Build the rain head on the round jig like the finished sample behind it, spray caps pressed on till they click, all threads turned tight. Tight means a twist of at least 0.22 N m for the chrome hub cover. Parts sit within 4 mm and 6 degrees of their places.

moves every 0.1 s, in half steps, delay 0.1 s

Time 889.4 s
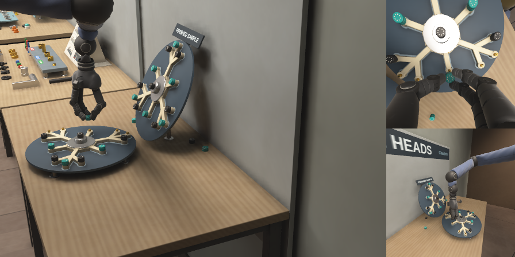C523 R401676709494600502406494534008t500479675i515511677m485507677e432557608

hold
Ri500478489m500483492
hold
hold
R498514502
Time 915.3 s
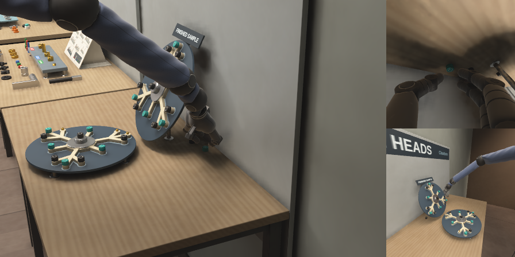C523 R509691684511579561417474549030t500473677i515525678m485526678e427553577

hold
hold
R500510508
R501522516
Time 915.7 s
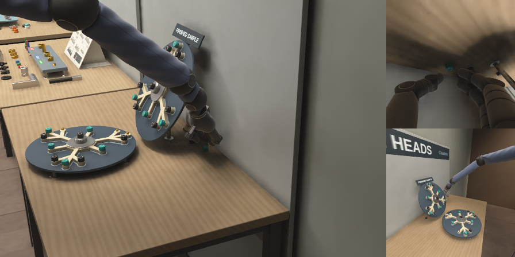C523 R509692686511578561417474549030t500473677i515525678m485526678e428554578

R500530522
R502528519
R499524516
R500518512
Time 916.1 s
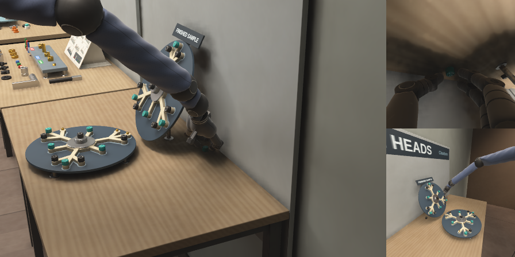C523 R511698689511578561417474549028t500475676i515525678m485526678e428559584

R497512507
Rt500497501
R493510505500500502500t500496501
R493510505t500495502
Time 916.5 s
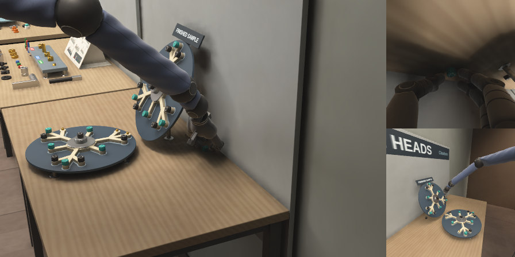C523 R511698689513579561417475550027t500476675i515525678m485526678e428559585

Rt500500502i500496500m500496500
R493506503i500495500m500495500
R493504505t500501502i500495500m500495500
Rt500502501i500495500m500495500
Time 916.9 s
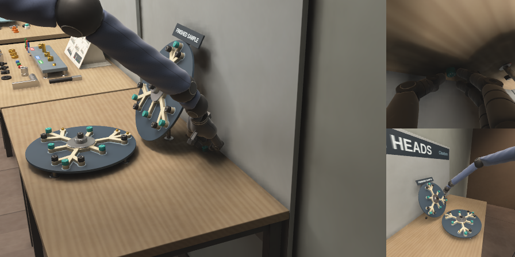C523 R511698690513579560417475550020t500478675i515521678m485522678e429559586

R493504503t500502501i500495500m500495500
Rt500498501i500499500m500499500
Rt500508497i500492496m500493497
Rt500518492i500484493m500486494
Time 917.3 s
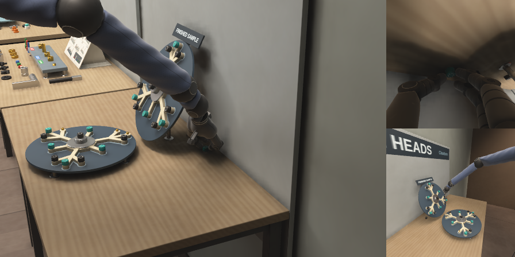C523 R511698690512579561417475549016t500480675i515519678m485517677e429559586

R494502499t500526487i500478490m500481491
R492494486t500523489i500477491m500486494
R494488470t500521490i500474490m500492497
R492488446t500518492i500470488
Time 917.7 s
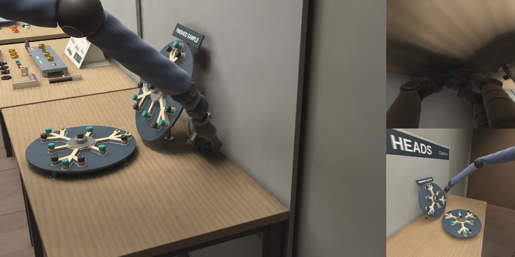C523 R510698688512579561417474549001t500488672i515523679m485501670e428559583

R492490427t500514494i500470488m500498500
R492494417t500508498i500477492m500502502
R490502415t500501501i500488496m500504503e492494466
R493504421i500492497m500506503
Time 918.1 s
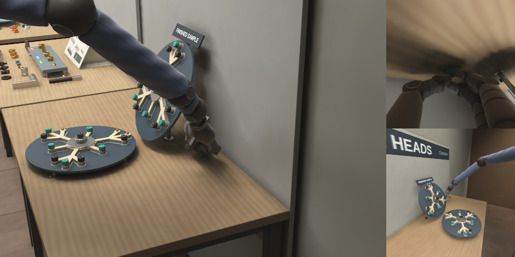C523 R509697672512578561417474549000t500491673i515516678m485504673e426555572

R494504427t500500501i500493497m500506503
R494508448t500499501i500494498m500506503
R495508471t500499501m500503502
R496508489t500498501i500495499m500503501
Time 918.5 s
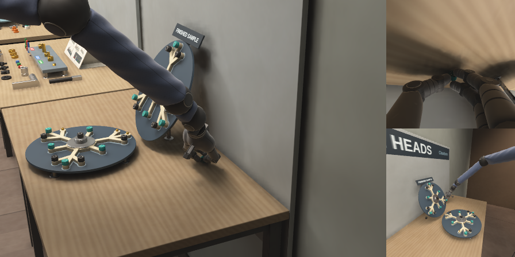C523 R508698661512578561417474549000t500489674i515512676m485511676e424554566

Rt500493503i500505502m500506503
R494508497m500506502
Rm500505502
Rm500504502
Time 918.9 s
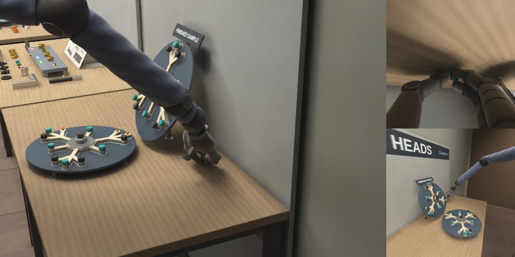C523 R508698660512578562417474549010t500483677i515516678m485516677e424554566

Rt500499500m500503502
hold
R494504501m500502503
R496500501
